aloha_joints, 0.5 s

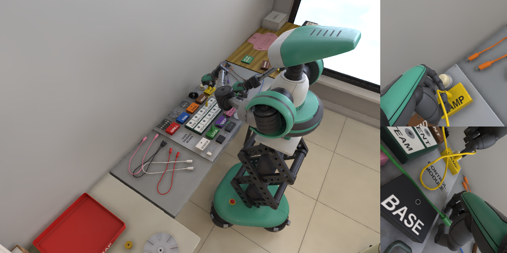R joints 35 77 -77 129 5 -62 68, 359 -298 820, 3 -31 -95, 100 10 0, 14, tips 17 27 106, 17 67 108, 6 44 74, -10 40 66, -21 39 59. L joints 70 -19 -89 43 34 -62 72, 538 -213 874, -1 -6 -100, -100 8 0, 0, tips 18 -36 104, 19 -55 106, 7 -45 63, -10 -43 56, -22 -42 51. Torso joints 317. Base. Camera -98 951 1942, 37 -55 -75, -83 -56 0
[1.221, -0.336, -1.549, 0.750, 0.596, -1.077, 1.258, 0.00, 0.018, -0.036, 0.104, 0.019, -0.055, 0.106, 0.007, -0.045, 0.063, -0.010, -0.043, 0.056, -0.022, -0.042, 0.051, 0.617, 1.350, -1.343, 2.247, 0.093, -1.084, 1.191, 0.14, 0.017, 0.027, 0.106, 0.017, 0.067, 0.108, 0.006, 0.044, 0.074, -0.010, 0.040, 0.066, -0.021, 0.039, 0.059, 0.317, 0.000, 0.000, 0.000]

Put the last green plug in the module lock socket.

[1.213, -0.345, -1.552, 0.728, 0.598, -1.068, 1.255, 0.00, 0.019, -0.041, 0.103, 0.019, -0.051, 0.105, 0.007, -0.044, 0.063, -0.010, -0.043, 0.056, -0.021, -0.041, 0.052, 0.617, 1.349, -1.342, 2.241, 0.096, -1.079, 1.189, 0.06, 0.017, 0.032, 0.106, 0.017, 0.061, 0.108, 0.006, 0.044, 0.074, -0.010, 0.040, 0.066, -0.021, 0.039, 0.059, 0.316, 0.000, 0.000, 0.000]
